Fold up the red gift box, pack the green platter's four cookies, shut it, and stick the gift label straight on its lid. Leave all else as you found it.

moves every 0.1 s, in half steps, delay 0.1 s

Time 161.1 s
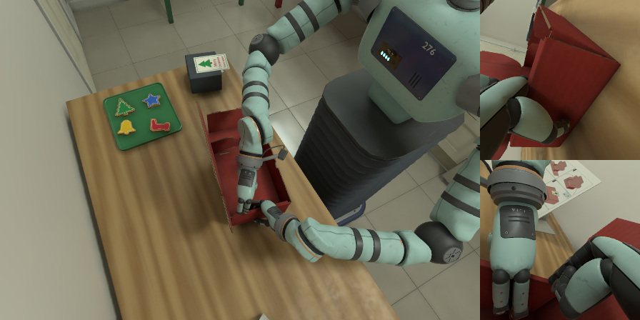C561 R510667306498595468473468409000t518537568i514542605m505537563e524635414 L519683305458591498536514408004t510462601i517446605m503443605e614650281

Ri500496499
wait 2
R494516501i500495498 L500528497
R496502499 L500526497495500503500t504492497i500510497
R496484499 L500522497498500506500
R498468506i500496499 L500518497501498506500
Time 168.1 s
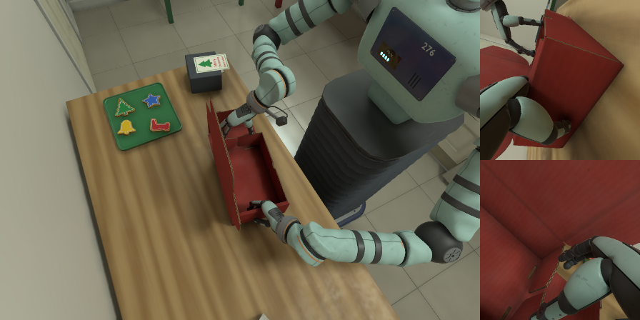C561 R506668365500600499402499480072t511497605i517583606m503579605e529646441 L519682306454589503536522409004t511463602i518448605m503445605e616651282

Rt502512501i500493501m500501500 L500512497496502499500
Rt502506500i500496500m500502500 L500514497496500499500
Rt502502500i500498500m500503500 L500516497493500499500
Rt502501500i501499500m500503500 L500518497493502499500t504487495i499511496
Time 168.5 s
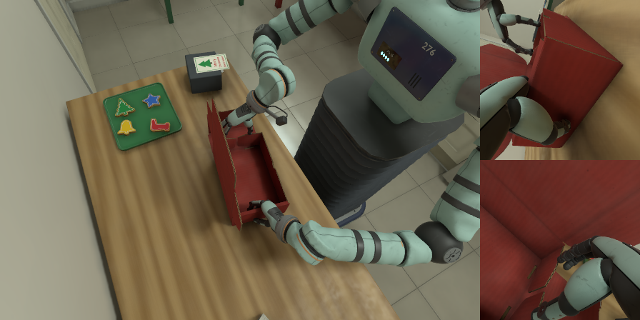C561 R506668365500600499402500480066t511500605i517581606m503579605e529646441 L519683305455590501537519409004t511463601i518448605m503444605e616651282

Rt501499500i501500500m500503500 L500522497493502499500
L500524497491500498500
Rt501498500i500501500 L500526497490500500500
Rt502497500m500501500
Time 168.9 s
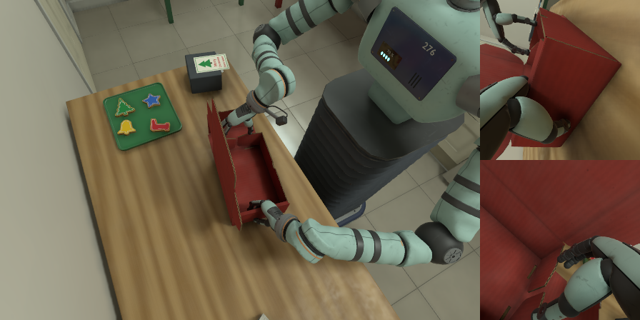C561 R506668365500600499402500480068t511500605i518581606m503582605e529646441 L519683305457590499536516408004t511462602i518447605m503444605e615650281

Ri500502500 L498526499493500499500
hold
Rt502496500m500501500
hold
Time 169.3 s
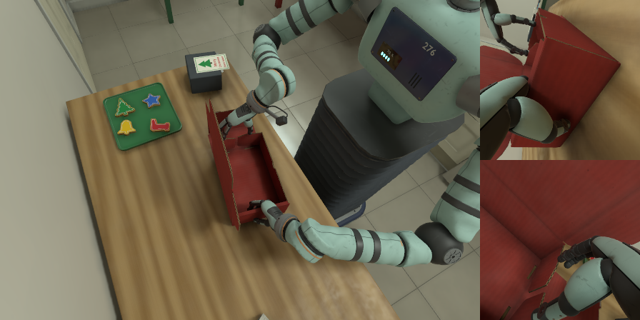C561 R506668365499600499402499480069t511500605i517582606m503582605e529646441 L519683305457590498536515408004t511462602i518446605m503443605e615650281

hold
Rt502497499
Rt502500500i500497500m500499500
Rt502499500i500498500 L498524499496498502500t504491496i499510496m501506498
